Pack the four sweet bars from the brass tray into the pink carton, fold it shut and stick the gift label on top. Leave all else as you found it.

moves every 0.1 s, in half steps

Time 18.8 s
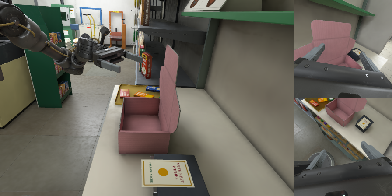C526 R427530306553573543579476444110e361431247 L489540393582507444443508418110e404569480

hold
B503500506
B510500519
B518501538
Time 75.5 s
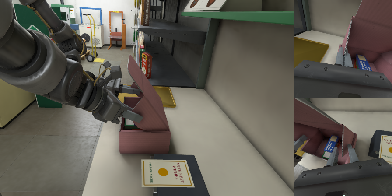C526 R497569358570557543553500415030e461489273 L497572410599513506506500400002e414542459

R475476486496494500526e495500463
R471460473490486497500e496486448
R475452462485480495500e496472438
R494448455483476494500e497454441
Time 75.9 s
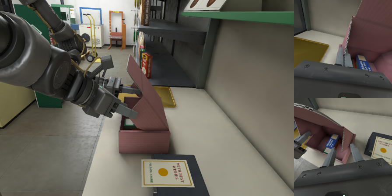C526 R491562353567559545560493420053e460487263 L497572409599513505505500400002e414542459

R514452456480472493500e501432452
R526454460478472493500 L500498500
R529454468476472494500
R537446490478472493500
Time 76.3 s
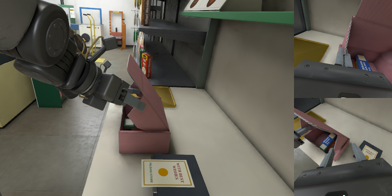C526 R495552345561563548574479436056e460472256 L497572409599513505505500400002e414542459

R545436513478472493500
R550432537479474495500
R552428553481476494500e509420565
R541438570483478494500e509434580
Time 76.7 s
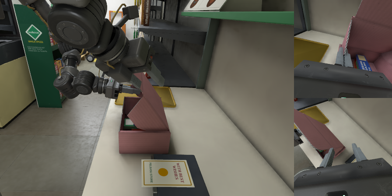C526 R506538351554568550583467455056e461455263 L497572409599513505505500400002e414542459

R523450583485482495500
R497470595489486498500
R478486600493490498500
R468498602495492498500
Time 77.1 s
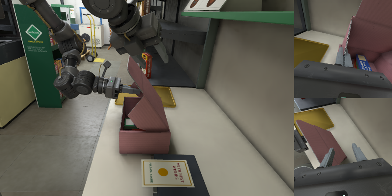C526 R507531367550571550586462467056e463448282 L497572409599513505505500400002e414542459

R466504598495494498500
R460518586
R455530573
R459546560e496550557
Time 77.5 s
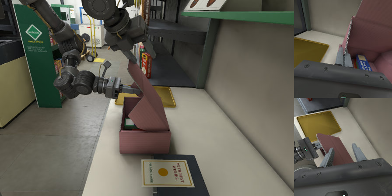C526 R499534389549572549587460471056e462452300 L497572410599513506506500400002e414542459

R468560551e497570544
R484576536e501592525
R504586522e498600511
R529584510e495598504
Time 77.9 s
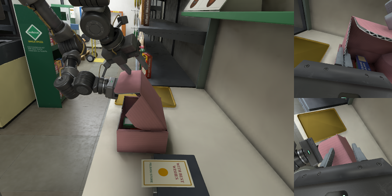C526 R495548396549572549587460472056e461468306 L497573410599513506506498400002e414542459

R546574504e493582503
R546554504
R540532500
R518512497 L499498498500500496500
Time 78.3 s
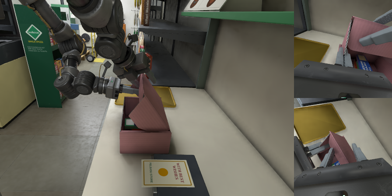C526 R503558397549572549587460472056e460479308 L497573410599514506506500400002e414542459

R492504495 L497500497502500493500e486510492
R470496494 L495502498501500491500e479514489
R460490496 L495502498502500489500
R464488494 L495506498501500487500e480514486
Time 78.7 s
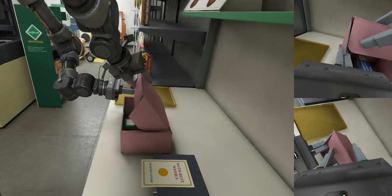C526 R498558397549572549587460472056e460479307 L497573409599509506506500400002e411544457

R473490495 L495508498500502489500
R488494496
L497502499499500496500
hold
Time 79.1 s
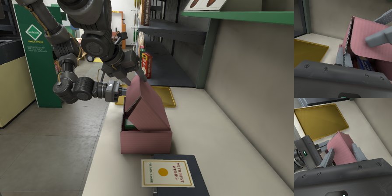C526 R494557397549572549587460471057e461478306 L497574409600505506506500400002e410545455

hold
R501498497 L497500499501502497516
hold
L497500499499500498500
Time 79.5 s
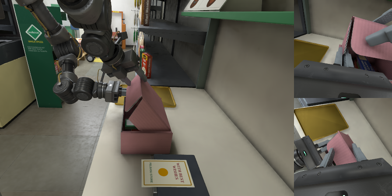C526 R495557397549572549587460471056e461478306 L497574409600504506506501400013e409545456

hold
L497500499499500498500
L484500497499506498500e476504509
L464498496500512500500e455502523
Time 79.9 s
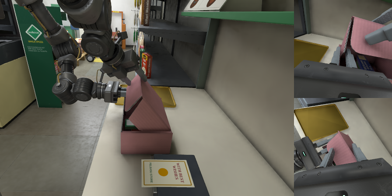C526 R495557397549572550587460471056e461478305 L495574409600503504504500400018e408546456

L437498496501518502500e432496541
L422496497501524502500e424484554
L440496516505528509500e449456579
L472498540510530515500
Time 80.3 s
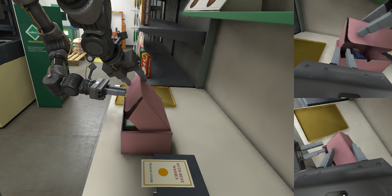C526 R494557397549571549587460471056e461478305 L482574410599507489489502401018e394542468

L498502552511530519500
L513504551511530519496
L533508537511530517500
L556512524511532517500
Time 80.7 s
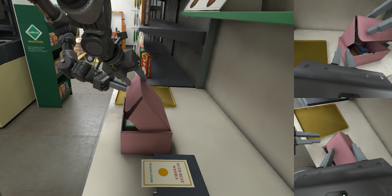C526 R494557397549572549587460471056e461478305 L483574419594519471470506405014e399523486

L573516511509532518500
L581518504509532518500
L584518501508532516500
L582518501508534516500
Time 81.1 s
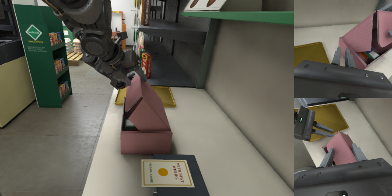C526 R494557397549572549587460471056e461478305 L501578421580534451445507416014e411514489

L580518502509534518500
L582520501509534518500
L581526493508532516500
L575530485510532515500
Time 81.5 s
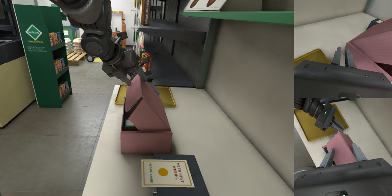C526 R494557397549572549587460471056e461478305 L518582421562545435426504432014e427511482

L560534473509530514500
R500504500 L544532469507524512500
R499516498500498500500 L515522471505514509500
R499528496500496500500 L492508479
